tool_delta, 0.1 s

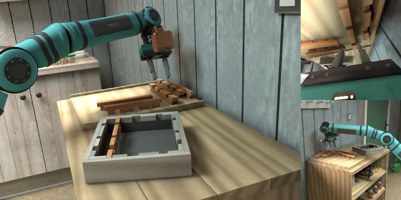R 21 246 1080, 17 86 -48, 94 0 34, 42. Camera 348, -2 30 95, 100 8 0

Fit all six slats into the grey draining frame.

R518508510499500499500
